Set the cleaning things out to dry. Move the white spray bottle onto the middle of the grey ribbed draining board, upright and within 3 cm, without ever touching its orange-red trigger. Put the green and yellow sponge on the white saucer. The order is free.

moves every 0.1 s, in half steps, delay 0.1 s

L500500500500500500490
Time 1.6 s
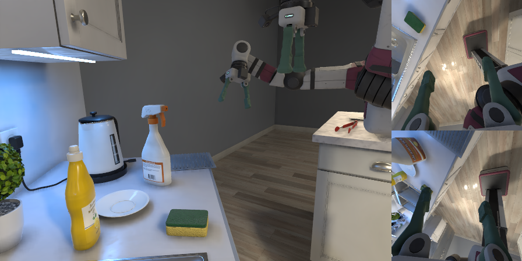C513 R536530481482590460591530529100e598509500 L556501397500600500560500580100e578454342

R499496504500500502500 L498506500502492491500
R496488509502502508500 L495516503507480478500
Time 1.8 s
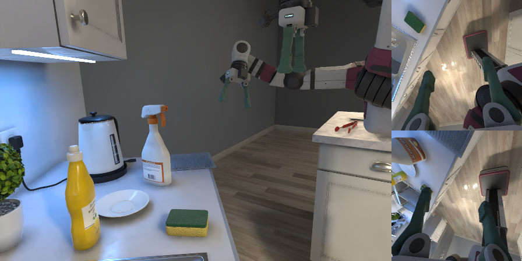C513 R536530482482590460591531529100e598509501 L556501397503600501558498581100e577455342

R489480517505504511500 L487528507511466465500
R485476526507506515500 L479536509511450457500
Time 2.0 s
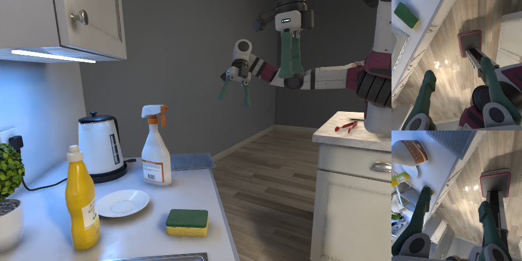C513 R535528483479590461590534528100e598509501 L555503398511599505551490585091e575457341

R486470530508506517500 L474542510506434452500
R486466532508506519500 L470544513501424449500
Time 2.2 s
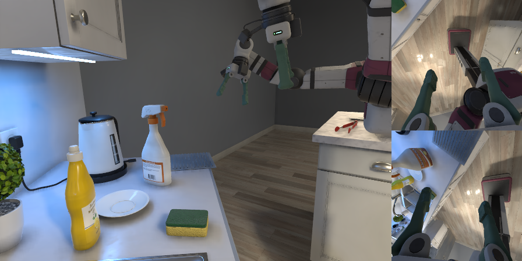C513 R534525486472589465588538527100e599508502 L553508399527595512528480594090e568462340

R489462533508506519500 L468544513494420452500
R494464530508506519500 L468544513486418456500
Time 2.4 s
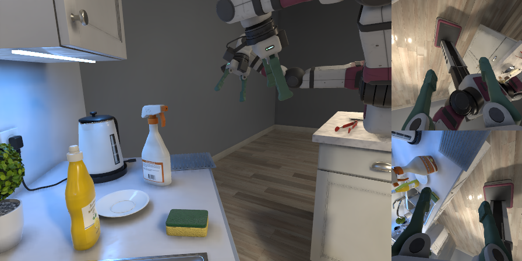C513 R532521490465588468586544526100e600508504 L549513400541588522495478597090e563468339

R495470526506504517500 L465544516483416459500
R496478519505504511500 L462546514479416462500
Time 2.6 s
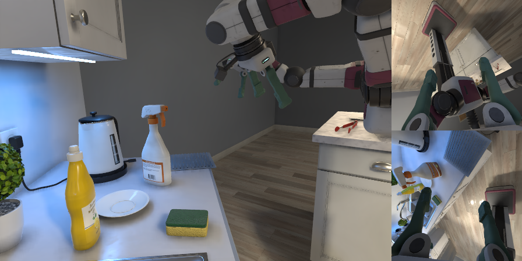C513 R531517493457586472583550526100e601507507 L544519402548581534453491588090e559472340

R496486511504502507500 L458548515475416462500
R499494504 L457548518475416462500
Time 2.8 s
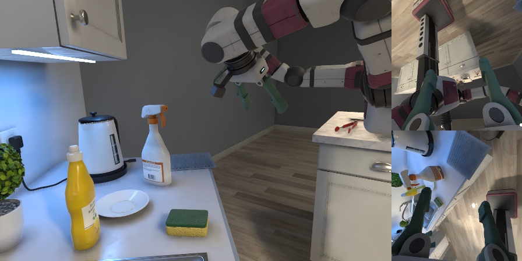C513 R531515495454585474581552526100e602507508 L540524403548577542427508568090e557473340

L461548519477418460500
L464546520478418458500
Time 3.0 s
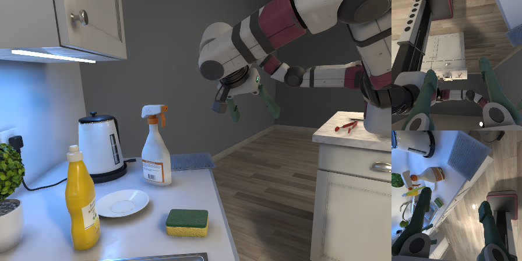C513 R531515495454585474581552526100e602507508 L536529405546574548415522548090e557473341

L466546522482418455500
L470544523487418452500
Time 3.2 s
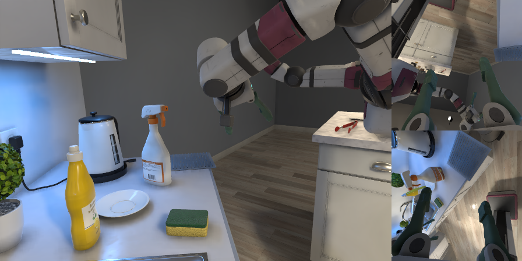C513 R531515495454585474581552526100e602507508 L532534407543571556410540518090e555474342

R500500498 L470542521491420451500
L469538519495420450500
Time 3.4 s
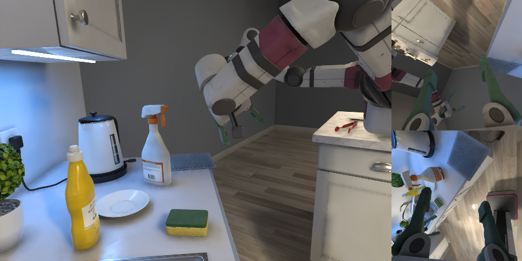C513 R531515495454585474581552526100e602507508 L529539409537566566419557489090e554476343

L466538514499418449500
L462536506501418451500
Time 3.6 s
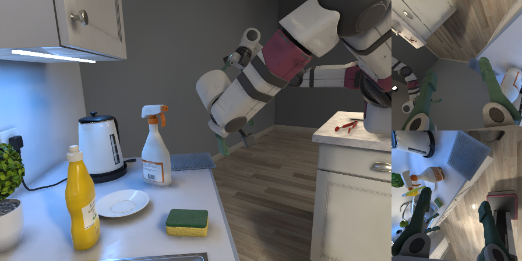C513 R531515495454585474581552526100e602507508 L524545411525559577446574461090e554479341

L461536498500418453500
L459538493501416457500
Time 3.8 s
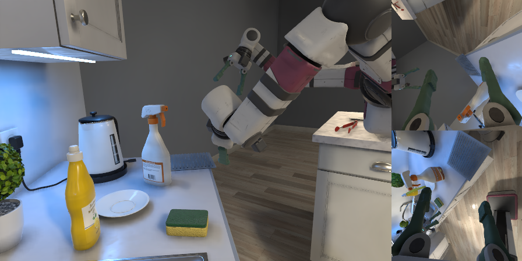C513 R531515495454585474581552526100e602507508 L521548411514556582468581450090e554481339

L460540484501414459500
L460542476501414459500
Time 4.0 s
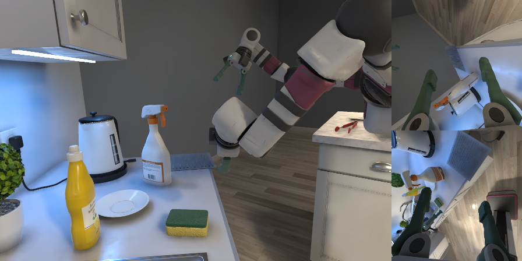C513 R531515495454585474581552526100e602507508 L515554409492555583507584446090e559488331

L459540474502412461500
L461538472500412463500
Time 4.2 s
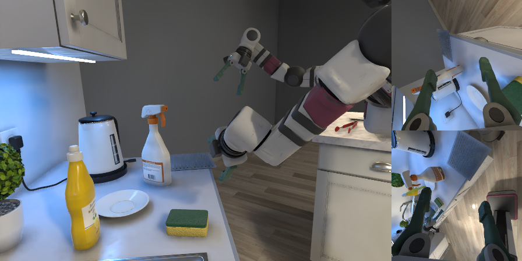C513 R531515495454585474581552526100e602507508 L511558405473557578538580454090e563496325

L467532470502412465500
R500500502 L471524472507410466500
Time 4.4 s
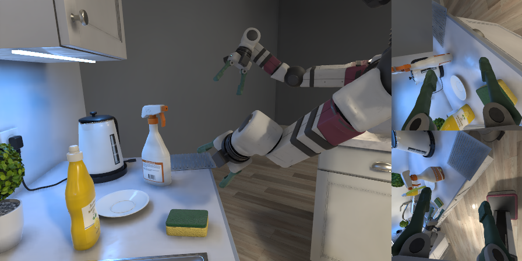C513 R531515495454585474581552526100e602507508 L508561403461560570556576467090e565500323

L477516470513410466500
L484510467520410469500
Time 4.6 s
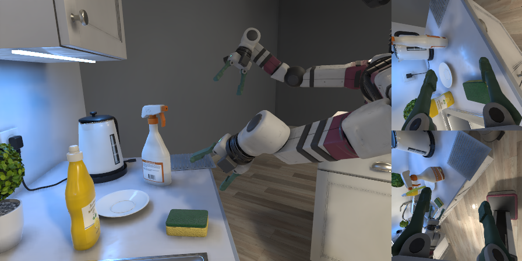C513 R531515495454585474581552526100e602507508 L505563400447563557573568492090e569512320

L490508463524412470500
L496506462530414471500
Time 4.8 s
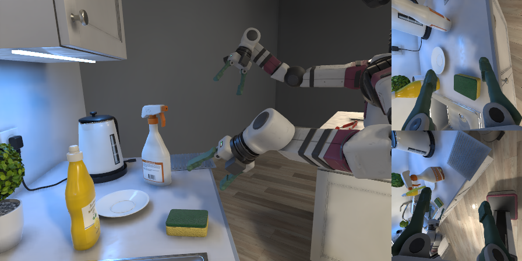C513 R531515495454585474581552526100e602507508 L503564396438566543578558524090e571524321

L499508459535414474500
L503514456540416475500
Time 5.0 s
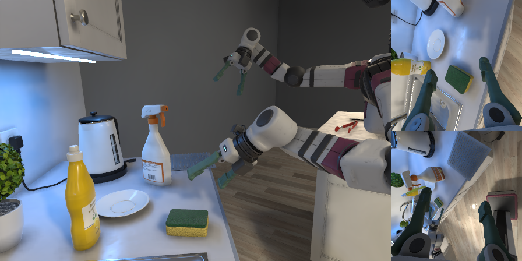C513 R531515495454585474581552526100e602507508 L503565392434568530571544555090e572532323

L504518454540420477500
L504522454539426481500
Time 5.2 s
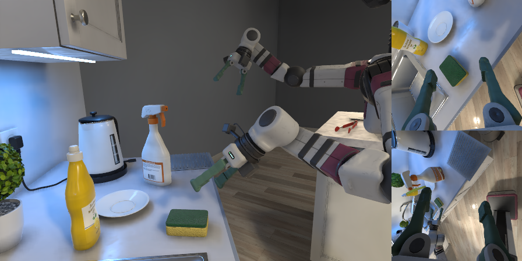C513 R531515495454585474581552526100e602507508 L504567388432571520552527581090e573538325

L504522460536438486500
L503518469528452490500
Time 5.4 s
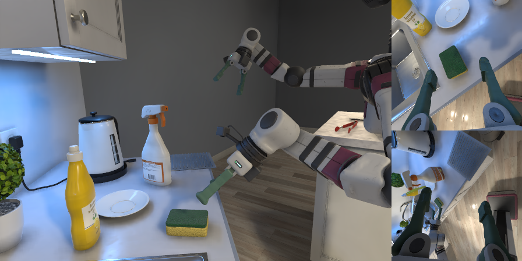C513 R531515495454585474581552526100e602507508 L504569383432573513530511595090e574540326

L502510481517470494500
L502504491
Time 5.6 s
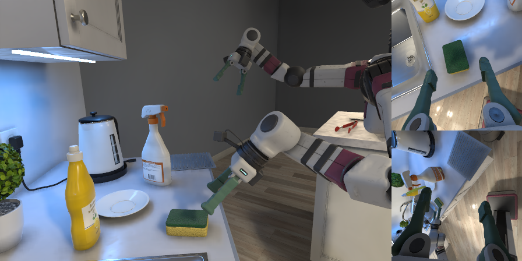C513 R531515495454585474581552526100e602507508 L504571380433574509514501599090e575540325

hold
hold
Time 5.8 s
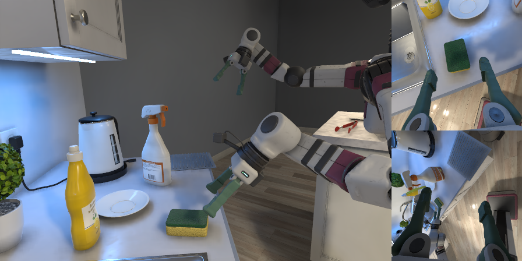C513 R531515495454585474581552526100e602507508 L505571379433574508512500599090e576540325

L498502500
L488512503
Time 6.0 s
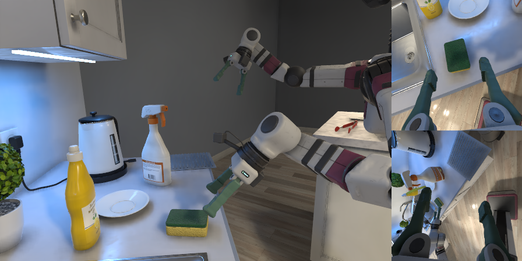C513 R531515495454585474581552526100e602507508 L505571379433574508512500599090e576539325

L476524503
L464538504
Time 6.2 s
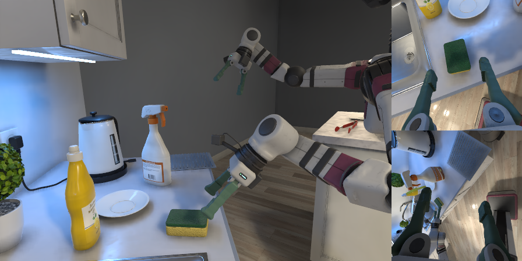C513 R531515495454585474581552526100e602507508 L503573380433574508512500599090e576542326

L458546505
L462544506500500500500
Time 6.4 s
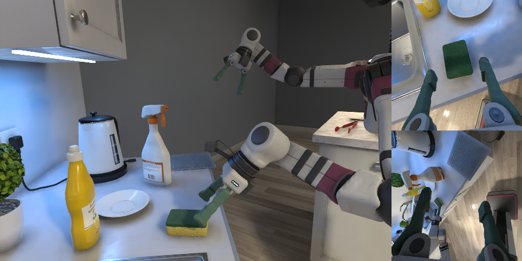C513 R531515495454585474581552526100e602507508 L497580380434574508512500599090e576552333

L468536505500500500460
L476526503500500500460
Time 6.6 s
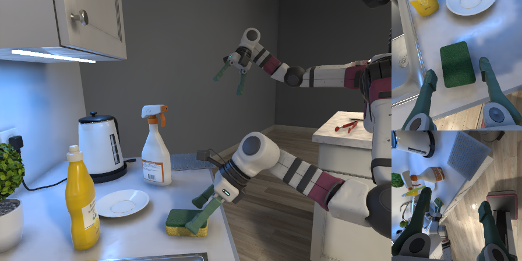C513 R530515495454585474581552526100e602507508 L494583381434574508512500599090e576555336

L484516501500500500460
L492508500
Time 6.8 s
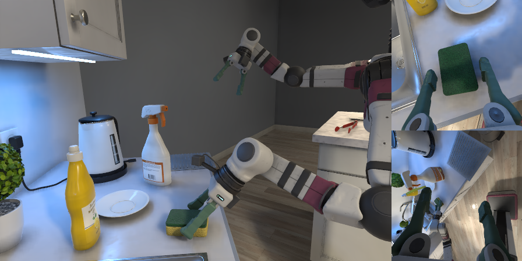C513 R531515495454585474581552526100e602507508 L492586381434575508512500599089e575557339

L498502500500500500461
hold
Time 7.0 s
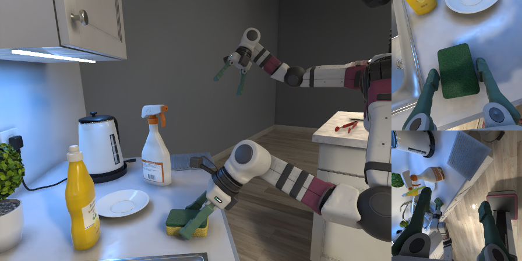C513 R531515495454585474581552526100e602507508 L491586381434575508512500599075e575558340

hold
hold
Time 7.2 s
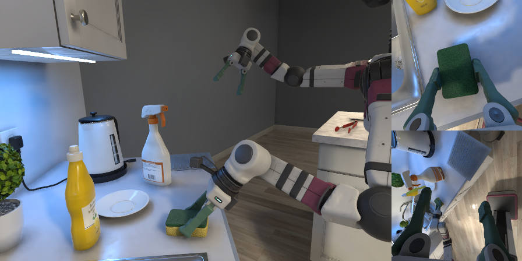C513 R531515495454585474581552526100e602507508 L491586381434575508512500599059e575558340

hold
hold
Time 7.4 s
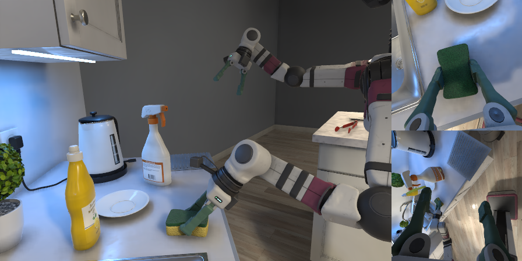C513 R531515495454585474581552526100e602507508 L491586381434575508512500599049e575558340

hold
L500482498
L496464501
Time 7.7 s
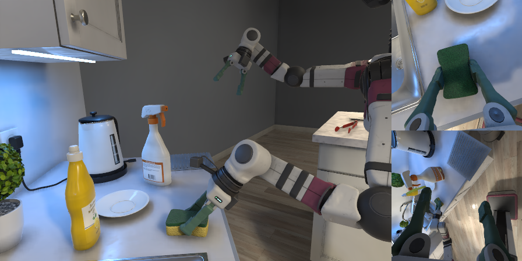C513 R531515495454585474581552526100e602507508 L491586381434575508512500599049e575558340

L481452508
L463446518500500502500
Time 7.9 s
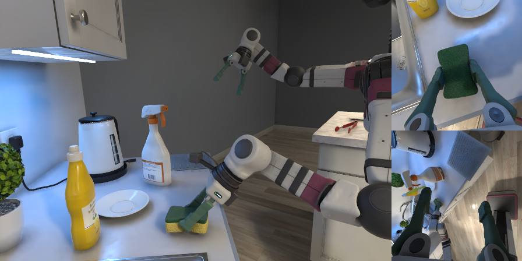C513 R531515495454585474581552526100e602507508 L491582381434575508512500599049e573555338

L439464532
L420484544
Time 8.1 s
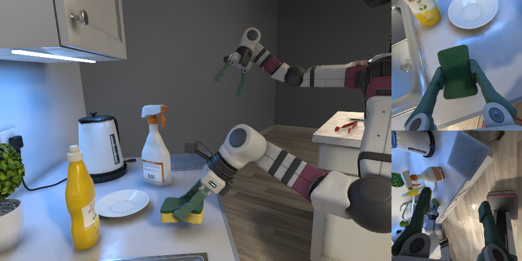C513 R531515495454585474581552526100e602507508 L487576383434574508512500599049e568552339

L411496550
L411498552500500500497
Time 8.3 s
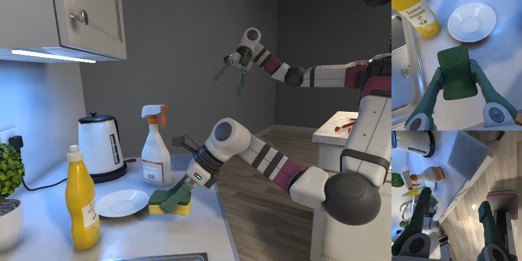C513 R531515495454585474581552526100e602507508 L476574389434574508512500599049e557555353

L413498552
L415498550
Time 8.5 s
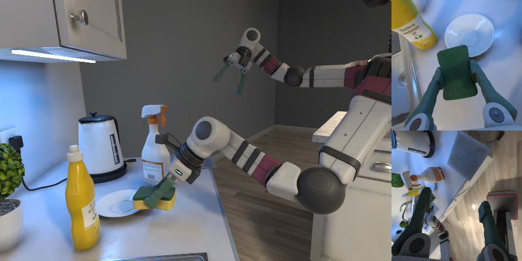C513 R530515495454585474581552526100e602507508 L468574393434575509513500599049e554555359

L416500547500502502500
L420504544
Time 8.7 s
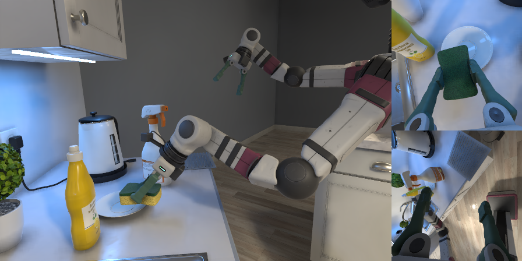C513 R531515495454585474581552526100e602507508 L456574400434575509513499599048e545551375

L442512533
L468518521
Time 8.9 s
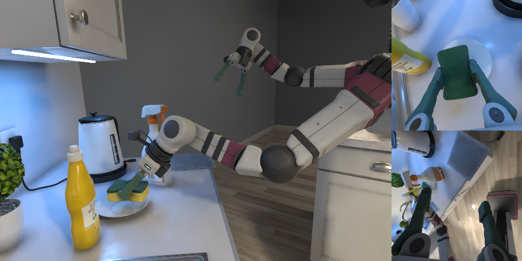C513 R531515495454585474581552526100e602507508 L449574403434575510513499599047e542548380

L488514509
hold
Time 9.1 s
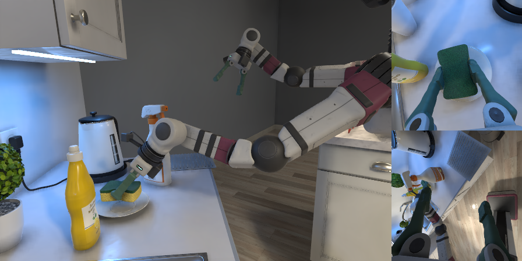C513 R530515495454585474581552526100e602507508 L445576406434575510513499599047e540546386

hold
hold
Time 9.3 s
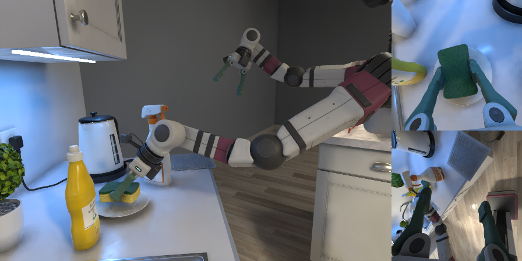C513 R531515495454585474581552526100e602507508 L445577406434574509513499599047e540545387

hold
L500516502498500500500
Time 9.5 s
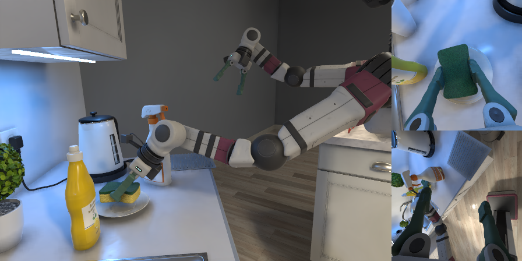C513 R531515495454585474581552526100e602507508 L445577406433574509513499599047e540546387

L503530503
L503530503
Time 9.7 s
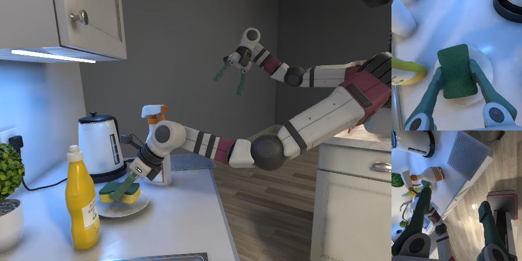C513 R531515495454585474581552526100e602507508 L445580406434574509513500599047e541547388

L502524502500502500532
L502514502
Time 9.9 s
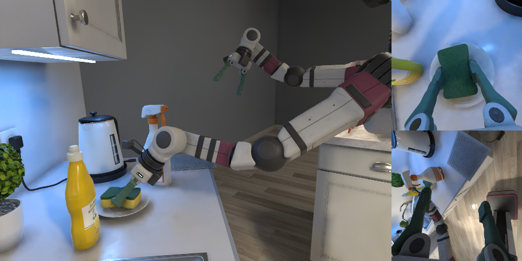C513 R531515495454585474581552526100e602507508 L445582406433574509513500599047e541547388

L502504500
hold
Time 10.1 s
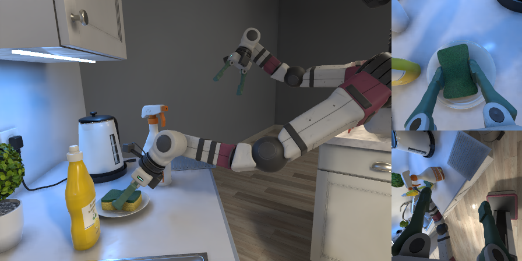C513 R531515495454585474581552526100e602507508 L445584407433574509514500599048e542547388

hold
hold
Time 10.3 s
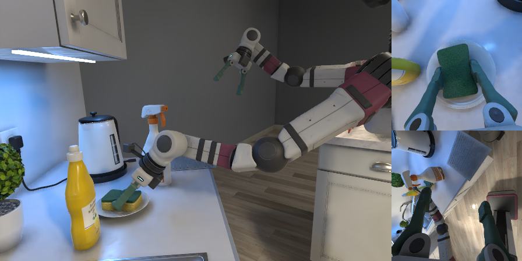C513 R531515495454585474581552526100e602507508 L445584407434574509514500599055e542548388

hold
hold
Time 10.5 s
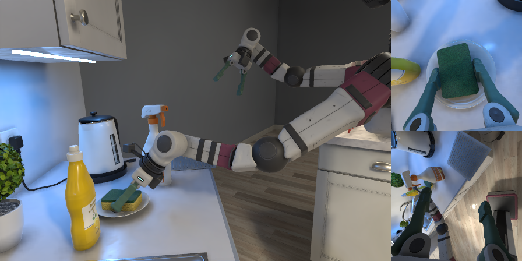C513 R531515495454585474581552526100e602507508 L445584407434574509514500599069e542548388

hold
hold
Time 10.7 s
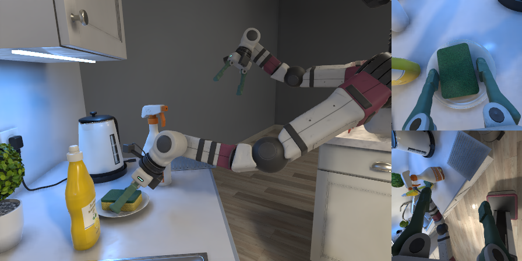C513 R531515495454585474581552526100e602507508 L445584407434574509514500599080e542548388

hold
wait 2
L510486498
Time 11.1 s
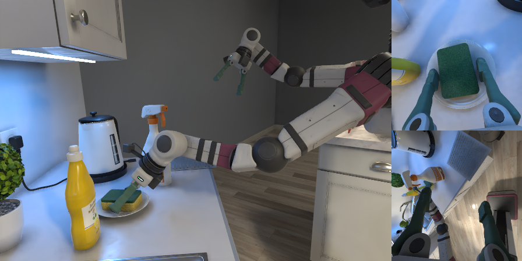C513 R531515495454585474581552526100e602507508 L445584407434574509514500599080e542548388

L520468498
L530452495
